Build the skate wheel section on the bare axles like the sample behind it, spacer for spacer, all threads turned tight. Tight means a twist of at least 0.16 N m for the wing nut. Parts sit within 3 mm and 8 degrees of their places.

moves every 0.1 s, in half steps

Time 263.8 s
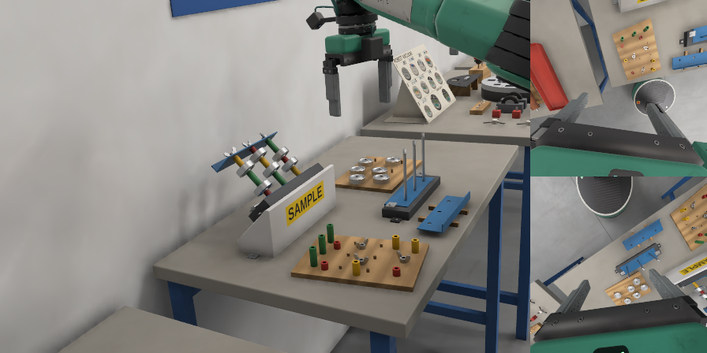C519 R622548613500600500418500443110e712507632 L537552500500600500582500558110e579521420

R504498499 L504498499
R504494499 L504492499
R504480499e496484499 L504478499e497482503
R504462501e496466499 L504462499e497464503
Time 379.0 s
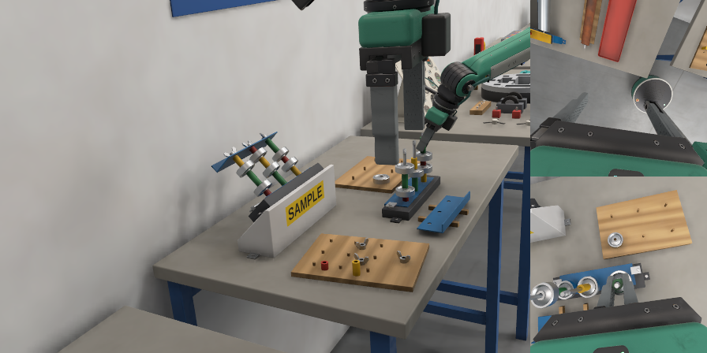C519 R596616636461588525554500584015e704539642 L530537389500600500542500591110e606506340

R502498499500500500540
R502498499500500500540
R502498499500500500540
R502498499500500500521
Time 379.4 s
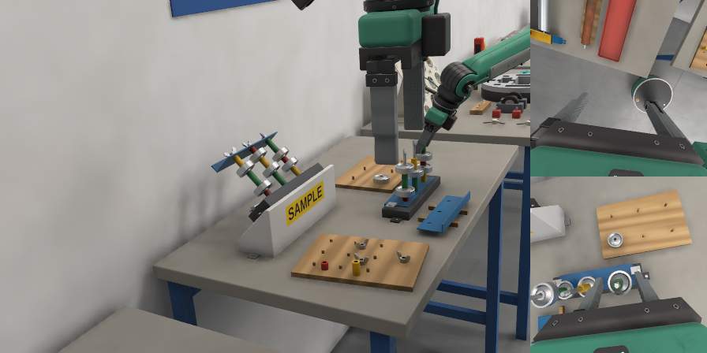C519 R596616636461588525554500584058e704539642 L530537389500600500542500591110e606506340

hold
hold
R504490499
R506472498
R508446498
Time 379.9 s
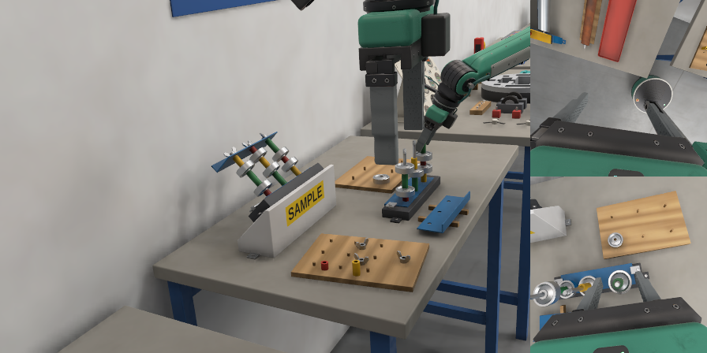C519 R597614636461588525553500584061e705539641 L530537389500600500542500591110e606506340

R510418497
R504420499500516500500
R492448509500544500500
R480478517500566500500e427484508
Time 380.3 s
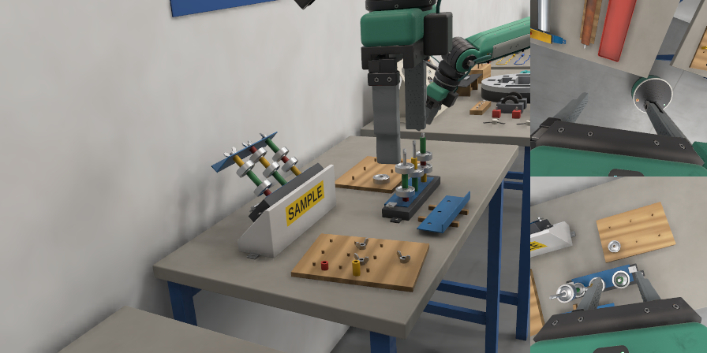C519 R597599636464588530565500576061e705537641 L531537389500600500542500591110e606505340

R474496523500574500500e410486507
R472500524500576500500e403490503
R473504521500578500500e401494500
R471512522502574499500e402496495
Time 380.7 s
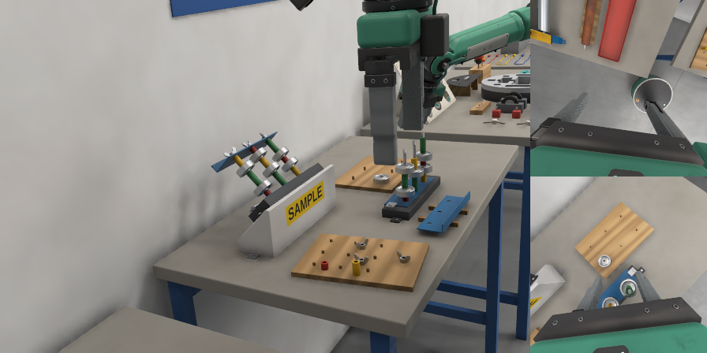C519 R591599641483589543593500537061e686534642 L530537389500600500542500591110e606505340

R466524525502566499500e405502490
R457548530500546500500
R451580532500522500500
R450600535
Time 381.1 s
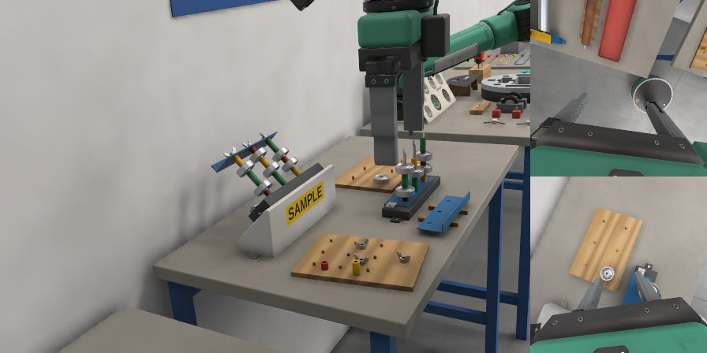C519 R581610647502588547600500496061e668538640 L530537389500600500542500591110e606506340

R452602534
R458584528
R470560518
R485532511
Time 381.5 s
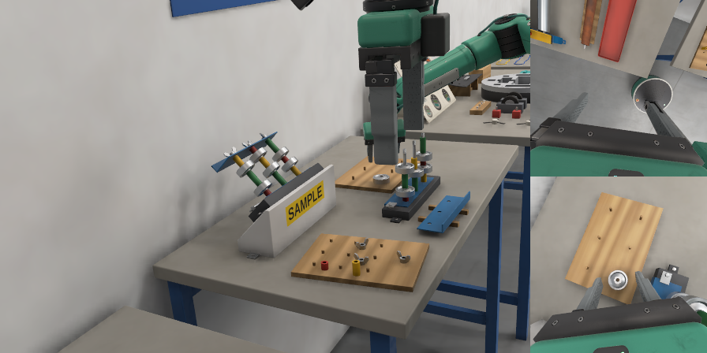C519 R572628653503588547600499495061e657546636 L530537389500600500542500591110e607506340

R495512506
hold
hold
hold
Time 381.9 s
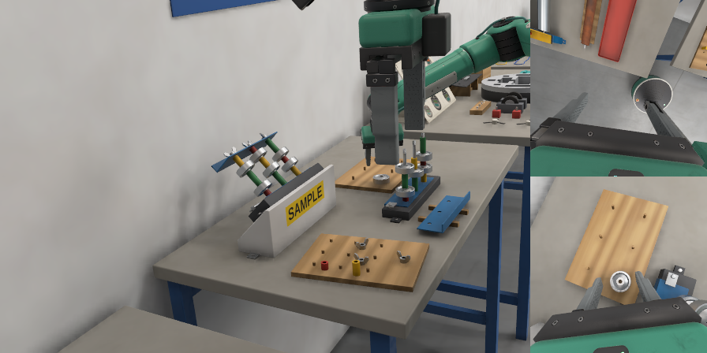C519 R571630654502588547600500496061e656547636 L530537389500600500542500591110e607506340

R502510499e491498497
R501524497
R501540497
R504554499
